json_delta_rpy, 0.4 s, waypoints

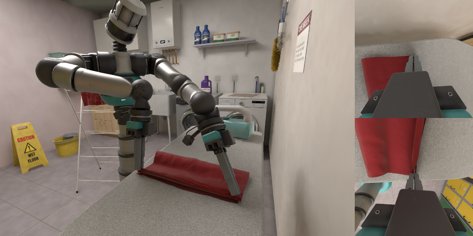R 462 -50 905, 13 -15 -98, 61 -77 19, 2. L 689 120 909, 60 -1 -80, 48 -79 37, 2. Camera 959 -147 1174, -88 41 -24, 43 90 -3

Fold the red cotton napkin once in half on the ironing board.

{"right": {"position": {"x": -0.2, "y": -0.5, "z": -1.8}, "rotation": {"roll": -0.2, "pitch": 0.1, "yaw": -0.1}, "grip": 0.07}, "left": {"position": {"x": 1.4, "y": -0.5, "z": -0.7}, "rotation": {"roll": 0.1, "pitch": -0.4, "yaw": -0.1}, "grip": 0.07}}
